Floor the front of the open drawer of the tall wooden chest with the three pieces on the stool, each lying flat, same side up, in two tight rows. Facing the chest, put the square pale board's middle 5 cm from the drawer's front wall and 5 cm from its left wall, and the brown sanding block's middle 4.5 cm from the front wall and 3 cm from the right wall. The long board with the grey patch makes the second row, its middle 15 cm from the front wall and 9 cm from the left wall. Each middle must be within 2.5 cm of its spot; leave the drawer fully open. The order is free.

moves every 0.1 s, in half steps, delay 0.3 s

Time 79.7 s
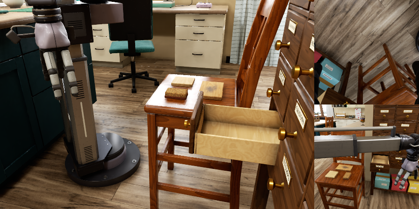C525 R440556405500600500451500587126t518426647i518574647m482574647r482426647e438494430

hold
R513500511500488500500t500504500i500497500m500497500r500503500
R532500531500470500500t500508503i500488504m500488504r500512504
R556500554500450500500t500502500i500498500m500498500r500502500
R575500574500430500500t500503501i500494502m500494502r500506502
R587500583500420500500t500513502i500480503m500480503r500520503
R590500586500418500500t500500499i500501499m500501499r500499499
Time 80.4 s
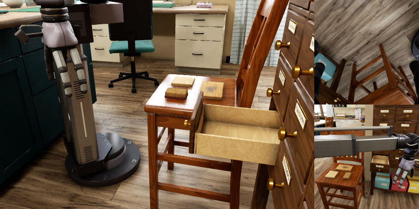C525 R445556409500600500438500579120t518431648i518568648m482568648r482432648e441494433

R587500583500418500500t500507501i500489501m500489501r500511501
R588500585502416499500t500492497i500512496m500512496r500488496
R588500585502416499500
R587500583502418499500
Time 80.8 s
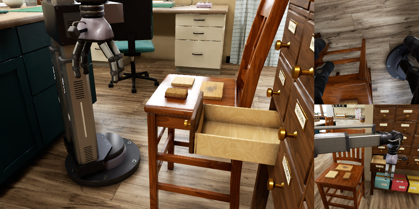C525 R461556425499600500408500539102t518439649i518557651m482557651r482443651e456494449

R589500584502416499500
R587500583502418499500
R588500585501418497500
R588500585499418498500
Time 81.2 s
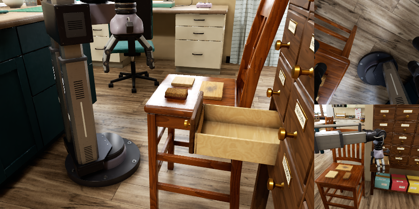C525 R480556443499600500403499477119t518432647i518567647m482567647r482433647e472494467

R588500585500418500500
R588500585502418499500
R588500585502418499500
R589500584502416499500
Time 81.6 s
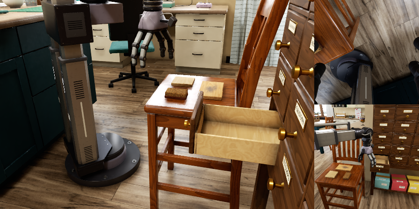C525 R499556461499600499433499426121t518431646i518568647m482568647r482432647e488494483

R589500582502418499500
R587500583502418499500
R585500584502418499500
R589500587502416499500
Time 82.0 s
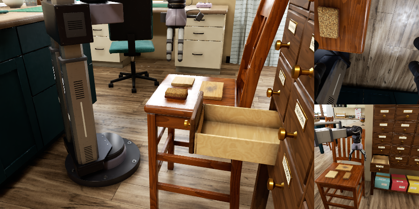C525 R521556481499600500497500400122t518431646i518568647m482568647r482432647e504494500

R589500584501416497500
R589500584501418497500
R582500579502424499500
R578500574502428499500
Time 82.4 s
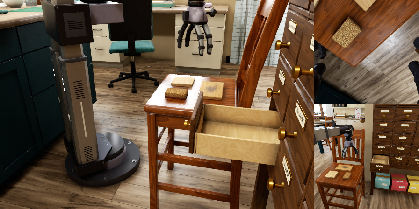C525 R540556500499600500556500417122t518431646i518568647m482568647r482432647e520494515

R559500557502442499500
R542500541500458500500
R526500524500476500500
hold
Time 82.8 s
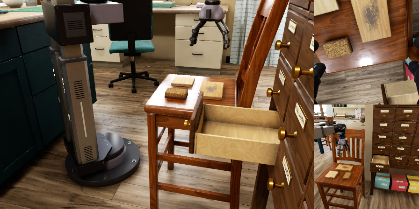C525 R557556516500600500591500458122t518431646i518568647m482568647r482432647e535494529

hold
hold
R500504500
R500512500e497512499
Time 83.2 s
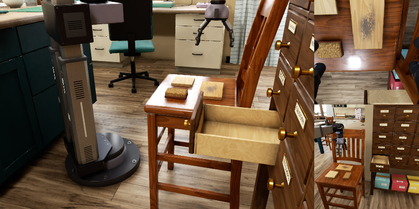C525 R561556520500600500596500473122t518431646i518568647m482568647r482432647e541494534

R500526500e497526499
R500540500e498538501
R500550500e500546500
R500558500e500546500
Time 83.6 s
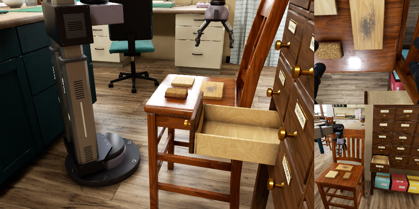C525 R561557520500600500596500472122t518431646i518568647m482568647r482432647e540495534

R500558500e500544500
R500558500e500544500
R500556500e500544500
R500558500e500544500
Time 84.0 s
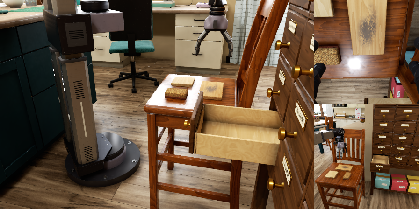C525 R561567520500600500596500472122t518431646i518568647m482568647r482432647e540504534

R500558500e500544500
R500556500e500544500
R500558500e500544500
R500558500e500544500
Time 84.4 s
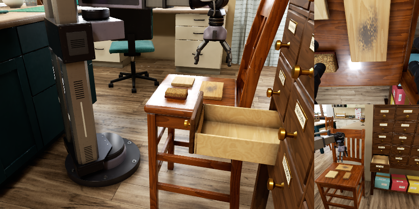C525 R561576520500600500596500472122t518431646i518568647m482568647r482432647e540514534

R500558500e500544500
R500556500e500544500
R500548500e500544500
R500534500e500534500
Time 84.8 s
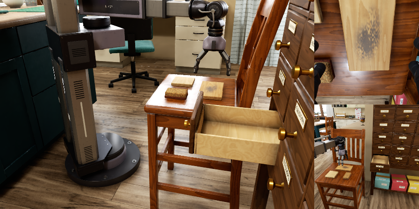C525 R561587520500600500596500472122t518431646i518568647m482568647r482432647e540524534

hold
hold
hold
hold
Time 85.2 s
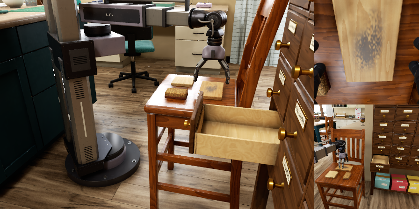C525 R561595520500600500596500472122t518431646i518568647m482568647r482432647e540534534

hold
R500504500
R500518500e500518500
R500534500e500534500
R500546500e500542500
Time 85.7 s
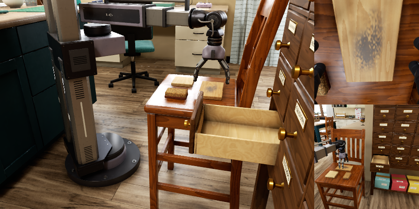C525 R561595520500600500596500472122t518431646i518568647m482568647r482432647e540534534

R500546500e500546500
R500538500e500538500
R500524500e500524500
hold
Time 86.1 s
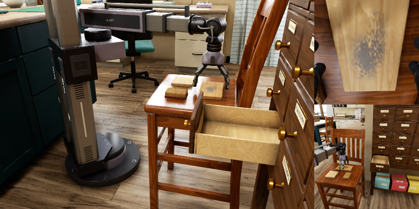C525 R561603520500600500596500472122t518431646i518568647m482568647r482432647e540540534

hold
Rt500502500
Rt500508500i500494500m500494500r500506500
Rt500513500i500488500m500488500r500512500
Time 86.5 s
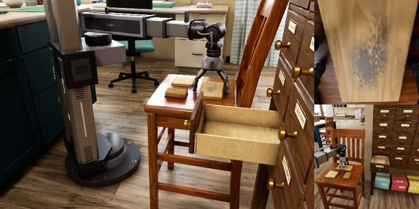C525 R561607520500600500596500472122t518431646i518568647m482568647r482432647e540545534

Rt500511500i500488500m500488500r500512500
Rt500507500i500490500m500490500r500510500
Rt500504500i500495500m500503500r500504500
Rt500499502i500491501m500491501r500508501
Rt500511502i500474500m500473500r500525500
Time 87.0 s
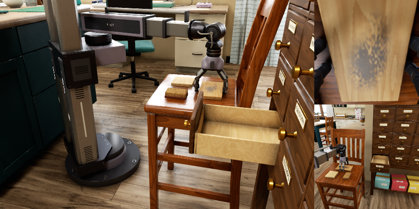C525 R561607520500600500596500472103t518441646i518560647m482560647r482440647e540545534

Rt500523501i500458496m500457496r500541496
Rt500527500i500457495m500457495r500546494
Ri500460495m500460495r500545494
Rt500524500i500462496m500463496r500542496
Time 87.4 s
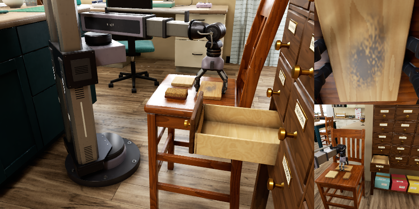C525 R561607520500600500596500472096t518443648i518555647m482555647r482444647e540545534

Rt500521500i500465497m500465497r500539496
Rt500518501i500469498m500470498r500535498
R500496500t500516501i500472499m500472499r500533499
R500486500t500515501i500473499m500474499r500531499e498486501
R500472500i500475499m500475499r500530499e498472501
R500458500t500514500m500476499e498462501
R500446500i500476499r500529499e500456500
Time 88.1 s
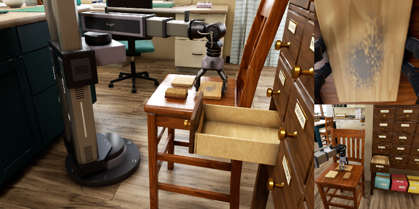C525 R561607520500600500596500472094t518443648i518554647m482554647r482444647e540545534

R500440500t500514501e500454500
R500440500m500477499e500456500
R500442500e500456500
R500442500e500456500
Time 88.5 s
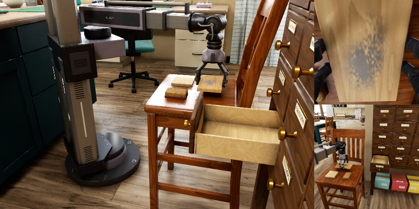C525 R561599520500600500596500472094t518443648i518554647m482554647r482444647e540537534

R500440500e500456500
R500442500e500456500
R500442500e500456500
R500440500e500454500
